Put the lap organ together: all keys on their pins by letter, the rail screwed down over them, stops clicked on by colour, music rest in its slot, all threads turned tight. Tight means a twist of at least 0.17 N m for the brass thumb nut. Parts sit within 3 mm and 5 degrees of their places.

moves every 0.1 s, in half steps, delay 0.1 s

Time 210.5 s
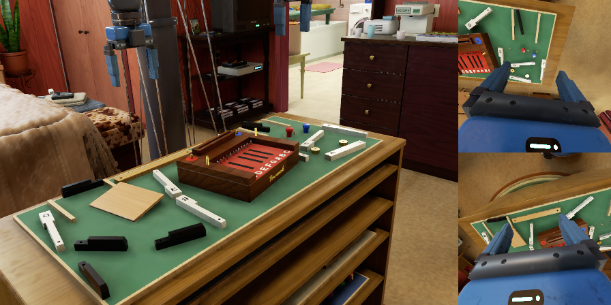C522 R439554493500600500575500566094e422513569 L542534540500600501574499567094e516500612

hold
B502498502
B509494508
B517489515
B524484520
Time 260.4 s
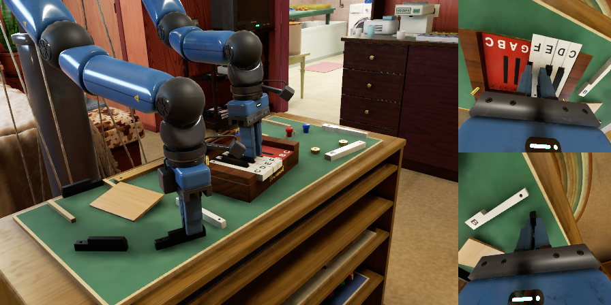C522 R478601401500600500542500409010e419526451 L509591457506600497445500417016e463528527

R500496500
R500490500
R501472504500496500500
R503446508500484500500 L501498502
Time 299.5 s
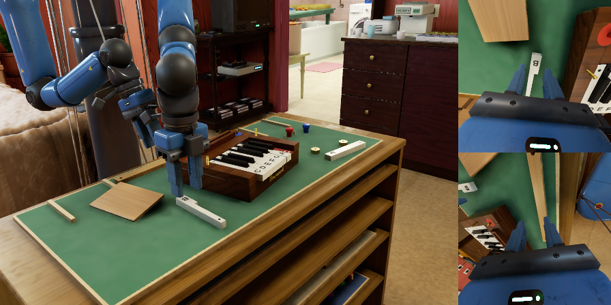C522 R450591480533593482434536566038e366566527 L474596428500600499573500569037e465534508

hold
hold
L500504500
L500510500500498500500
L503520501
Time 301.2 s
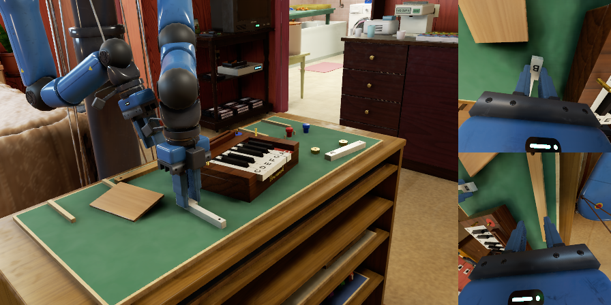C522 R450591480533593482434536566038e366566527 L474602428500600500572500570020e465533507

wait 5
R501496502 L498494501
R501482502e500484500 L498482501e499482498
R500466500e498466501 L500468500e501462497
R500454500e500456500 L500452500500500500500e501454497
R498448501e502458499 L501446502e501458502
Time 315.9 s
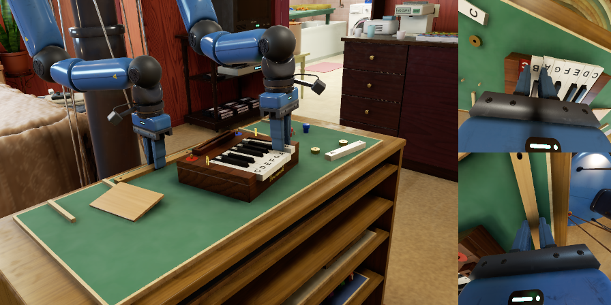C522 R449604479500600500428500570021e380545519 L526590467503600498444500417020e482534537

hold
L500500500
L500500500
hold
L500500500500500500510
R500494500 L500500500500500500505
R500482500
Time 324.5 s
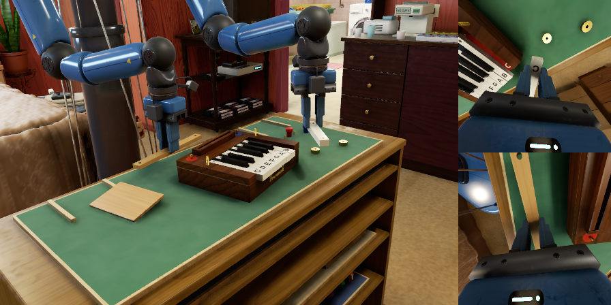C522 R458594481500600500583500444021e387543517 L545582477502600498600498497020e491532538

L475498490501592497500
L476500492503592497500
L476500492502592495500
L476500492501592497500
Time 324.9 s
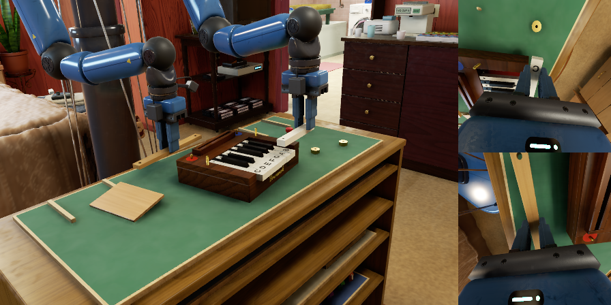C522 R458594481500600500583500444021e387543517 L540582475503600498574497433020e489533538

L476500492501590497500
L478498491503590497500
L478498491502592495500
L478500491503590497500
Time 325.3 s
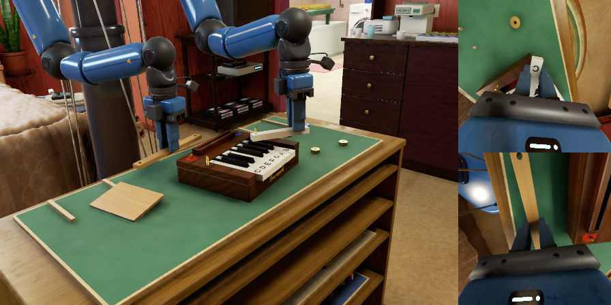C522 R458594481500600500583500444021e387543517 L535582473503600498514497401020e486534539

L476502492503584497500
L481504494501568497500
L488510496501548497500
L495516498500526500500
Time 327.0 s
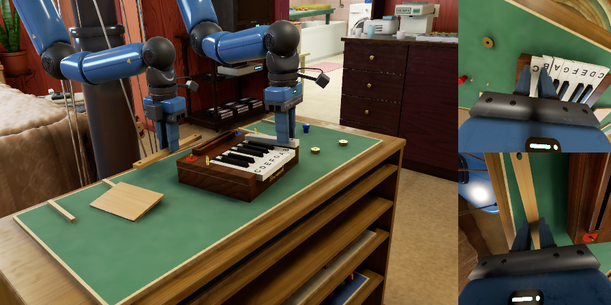C522 R458594481500600500583500444021e387543517 L529588471504600497444500417020e482536540

L500512500
L500508500
L500504500
hold
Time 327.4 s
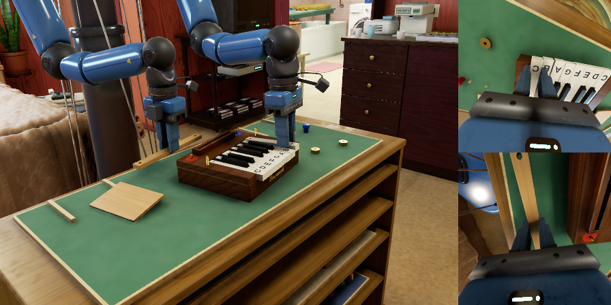C522 R458594481500600500583500444021e387543517 L529590471504600497444500417020e482536540

hold
L500498500500500500510
L500500500500500500505
hold
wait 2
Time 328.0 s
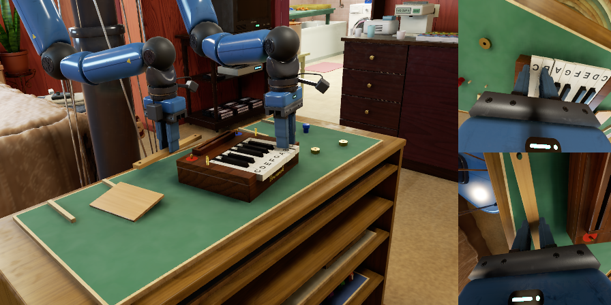C522 R458594481500600500583500444021e387543517 L529591471504600497444500417030e482536540

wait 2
L500498500
R500498500 L500496500
R500490500 L500486500
R502480499 L501478502500494500500
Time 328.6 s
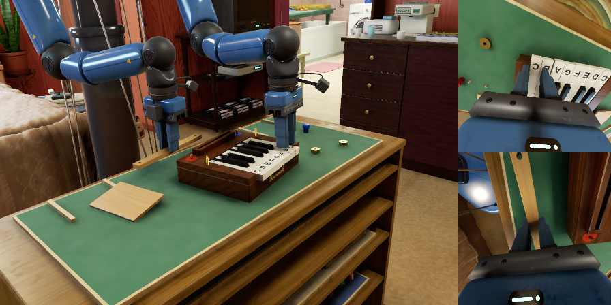C522 R458594481500600500583500444021e387543517 L529590471504600497444500417025e482536540

R504462499 L506484506500478500500
R512448498 L510494511499458503500
R536452489 L517498517497436503500
R567468480 L523500522497420503514
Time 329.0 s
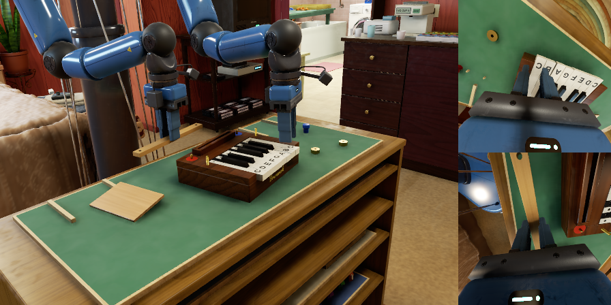C522 R460585480500600500583500444021e389542516 L530587473504600497465499406025e483536540

R598484470 L525500523499412504500
R617494465 L524500521499410504500
R611498465 L524500519499416503500
R598498470 L521500518499424503500
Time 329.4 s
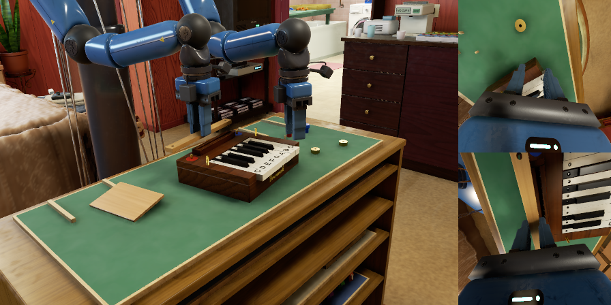C522 R482582473499600500583501444021e407532508 L536587478503600498530497405039e485536542

R577498477 L520498521499422503500
R554500485 L521498522499414503500
R531502491 L523500524499410503500
R513502495 L523500522499410504500
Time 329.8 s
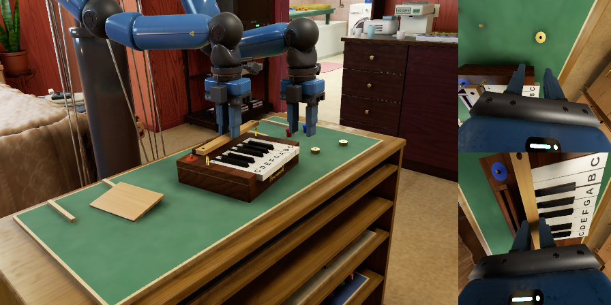C522 R497583469499600500583501444021e423516502 L541587482502600499580497440039e487536543

L523498522499408504500
L523498524501408502500
L525502523501410502500
L524508521501412502500
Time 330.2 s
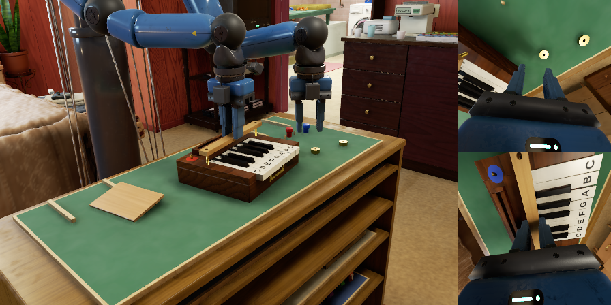C522 R497583469500600500583500444021e425514501 L546587487501600500600499505039e489535544

L519522519501422502500
L514540514500442500500
L510546509500464500500
L504534505500484500500
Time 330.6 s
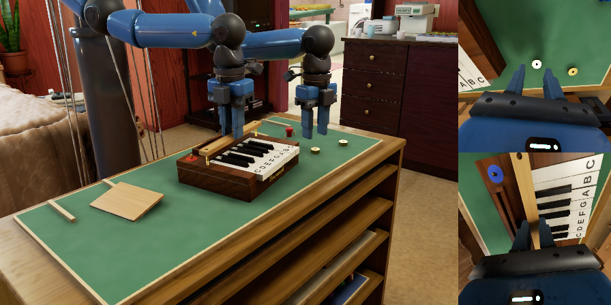C522 R497583469500600500583500444021e425514501 L550594491500600500584500553039e491535545

L500518500
hold
L500500500500500500500
hold
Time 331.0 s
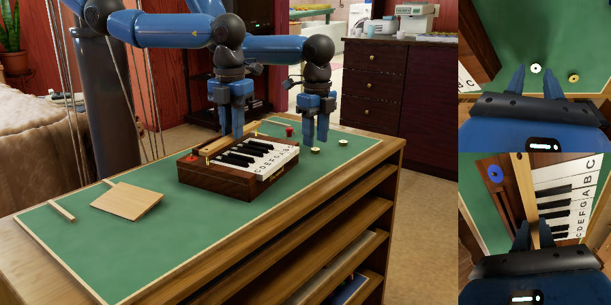C522 R497583469500600500583500444021e425514501 L550598491500600500582500557039e492535545

hold
L501504502500494500500
R503500501 L501510502500490500500
R501506502 L501520502500488500500
R501510502 L501526502500490500500
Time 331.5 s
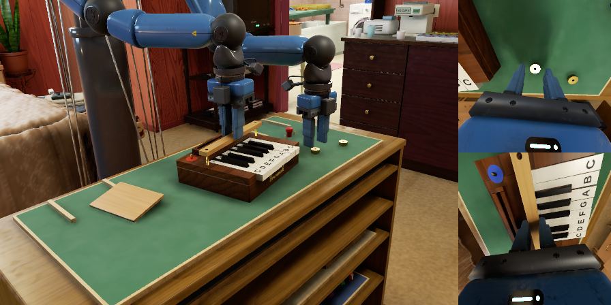C522 R498583469500600500583500444021e425513501 L550599491500600500580500560039e492535545

R500516500 L501524502500494500500
R500518500 L500518500500498500461
R500518500
R500516500 L500502500
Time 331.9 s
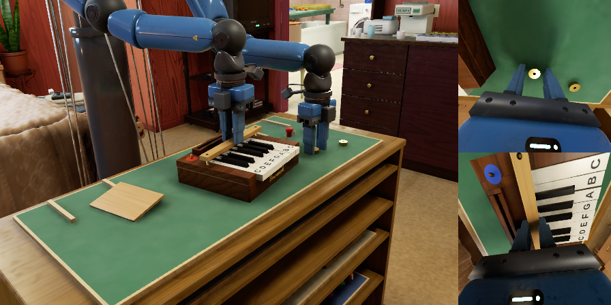C522 R498586469500600500583500444021e426513501 L551604491500600500577500564039e492534545

hold
R500502500
hold
hold
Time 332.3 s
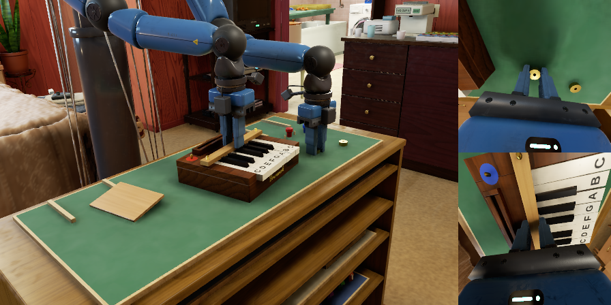C522 R498589469500600500583500444021e427512501 L551604491500600500577500564022e492534545

hold
R498500501500502500510
hold
R500500500500500500500
hold
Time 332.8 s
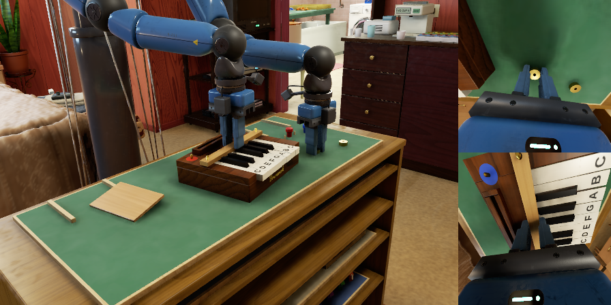C522 R498589469500600500582500443022e427512501 L551604491500600500577500564022e492534545

hold
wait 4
R498498501
R498488501
R498474501500498500500
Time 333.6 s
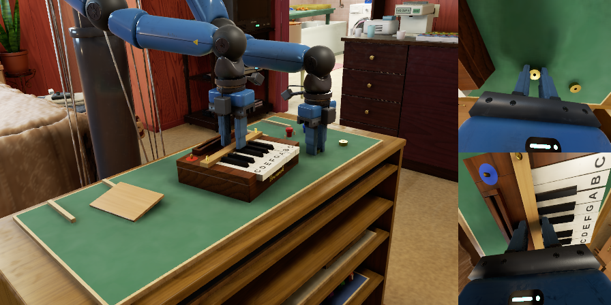C522 R498589469500600500582500443031e427512500 L551604491500600500577500564022e492534545

R496468499499486498500
R490474497497468497500
R481486494494448496500
R475494490492428494500
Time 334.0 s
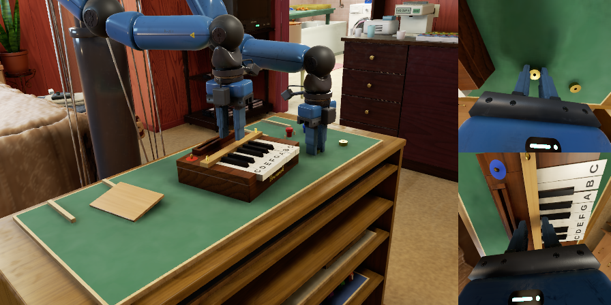C522 R497583468501600499589498453031e423516502 L551604491500600500577500564022e492534545

R470500487490416495500
R470500487488412496500
R470500487484412497500 L500494500
R470500487482412498500 L500488500
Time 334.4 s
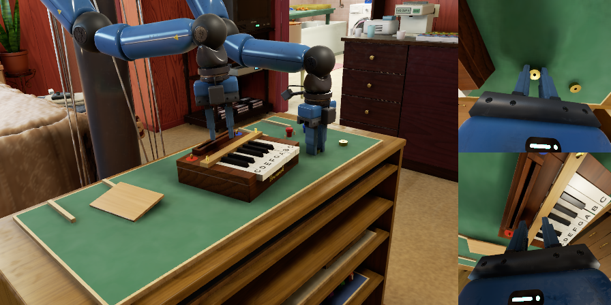C522 R491582466508600494599493512031e414525504 L551604491500600500577500564022e492534545

R470500487483410500500 L496472499499496498500
R470498487482410502500 L490448495500490500500
R468498488480412503500 L475428483500476500500
R468500488478412504500 L455418469500454500500
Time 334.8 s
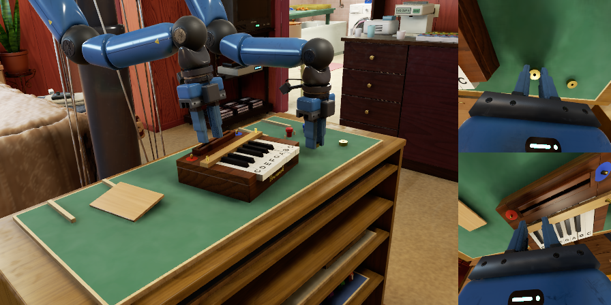C522 R484582463514598488570498572031e405532507 L550598491500600500574500567022e491535546

R468500488476412504500 L432430458501434502500
R470498487474412505500 L418452448501418502500
R470500487472414506500 L410474443501410502500
R470500487471414508500 L409490441499408503500
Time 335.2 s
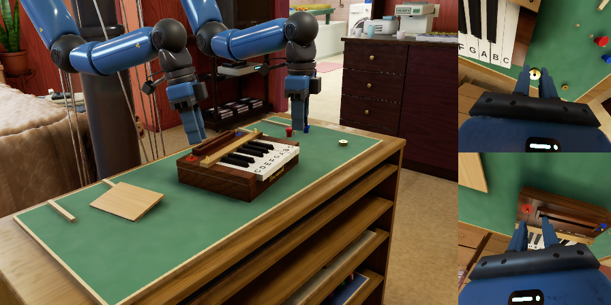C522 R477582460522596483510515598031e396538510 L537583482501600500536500593022e486536543

R470498487468414511500 L410498443498408501500
R470498487468416511500 L412500442498408501500
R469500490466416512500 L412500442499408503500
R469498490464416513500 L410498443501406502500
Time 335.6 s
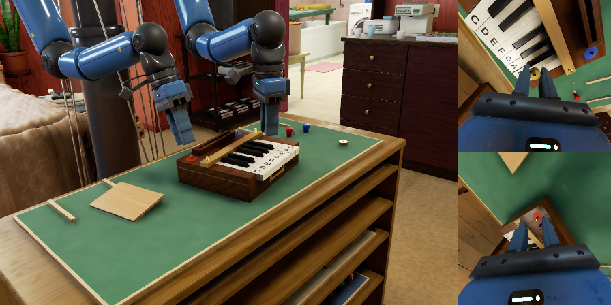C522 R471582457528593477449535579031e388542513 L517582469501600500468500595022e478536539

R470498487465418515500 L410498443500406500500
R470498487463420515500 L410500443498408501500
R470500487461420516500 L415500445499412503500
R470498487460420518500 L426498452501420502500
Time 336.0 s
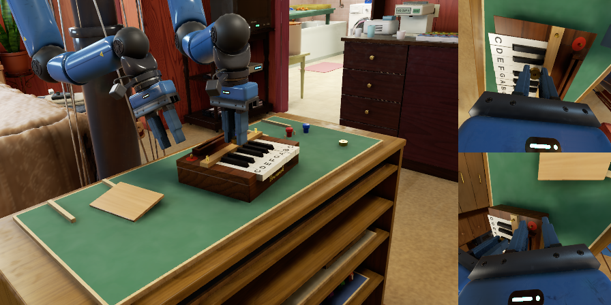C522 R464582455535589472412542523031e380544517 L497582456501600500415500552022e472534532

R471498489460424518500 L444500462500440500500
R473500490462432518500 L467504478498464501500
R481508494469448513500 L484504491498482501500
R488520496480468509500
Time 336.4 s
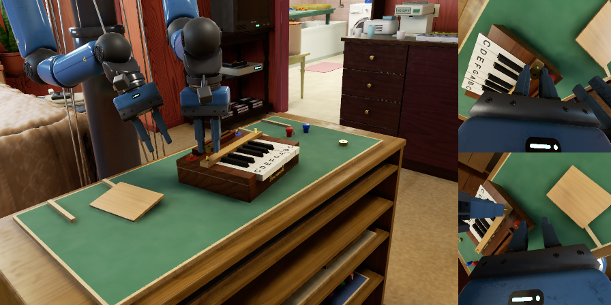C522 R458582452541585467412527461031e372546521 L484583448500600500400500510022e468531526

R493524498491484505500 L500502500
R497516499
R500508500
R501502502500500500500
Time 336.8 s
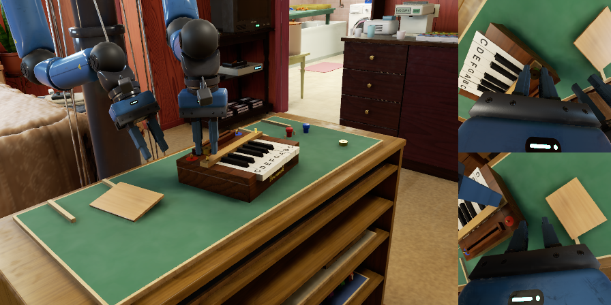C522 R456585452542584466419519445031e370547522 L484583448500600500400500507022e468531526

hold
hold
R500500500
L501500502
L499500504
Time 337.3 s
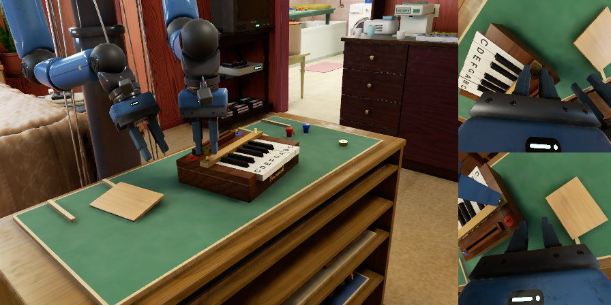C522 R456586452542584466419519445031e370547522 L484583448500600500400500507022e468531526

L499502504
L501508502
L500512500
L500512500
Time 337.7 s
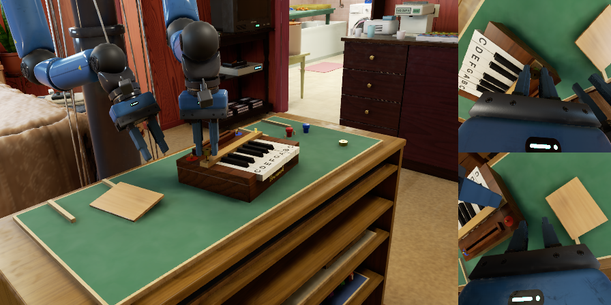C522 R456586452542584466419519445031e370547522 L484585448500600500400500507022e468532527

L500512500
hold
hold
hold
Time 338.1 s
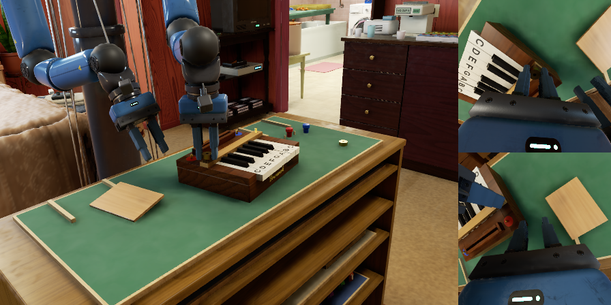C522 R456586452542584466419519445031e370547522 L484587448500600500400500507022e468532527

L501500502500500500510
hold
hold
hold
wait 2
